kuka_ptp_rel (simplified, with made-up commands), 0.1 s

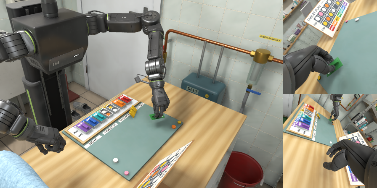R joints 116 81 -122 103 -60 56 131, 465 -344 128, 1 0 -100, 50 86 1, 23, tips 12 21 104, 19 57 105, 5 58 106, -9 34 55, -18 33 50. L joints 100 35 -116 94 74 -36 36, 585 86 70, -1 0 -100, -83 56 1, 7, tips 13 -30 104, 20 -50 105, 6 -50 105, -8 -34 50, -18 -33 45. Torso joints 698. Base. Camera 967 -589 699, -47 68 -57, 80 60 5

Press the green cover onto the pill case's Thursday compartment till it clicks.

R: GRIP(23.8)
L: PTP_REL {A1 -0.43, A2 -1.30, A3 0.52, A4 0.32, A5 -3.32, A6 -4.74, A7 8.71}
L: GRIP(0.0)
